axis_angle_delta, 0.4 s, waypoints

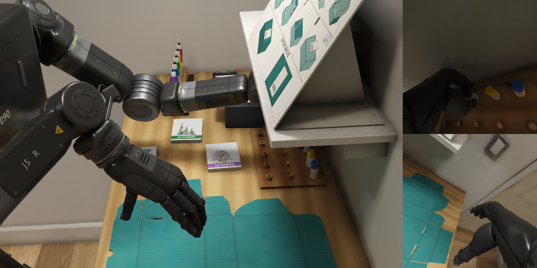R 408 -200 261, 0 0 -100, 100 0 0, 96, tips 15 -12 123, 21 106 124, 4 106 125, -13 107 122, -28 104 102. L 643 358 42, 8 2 -100, -85 -52 -8, 9, tips 16 -34 124, 24 -59 125, 6 -57 125, -10 -41 57, -22 -41 52. Base. Camera 598 -794 807, -17 83 -54, 99 17 -5

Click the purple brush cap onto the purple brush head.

right position: 0.0 0.0 0.0
left position: -3.9 1.3 2.7; rotation: -0.08 -0.99 -0.09 11.2; gripper: 0.0; thumb: 0.1 -1.5 -0.5; index: -0.2 0.8 -0.3; middle: 0.0 0.7 -0.3; ring: 0.0 -0.1 -0.1; little: 0.0 -0.1 -0.1
base: 0.0 0.0 0.0
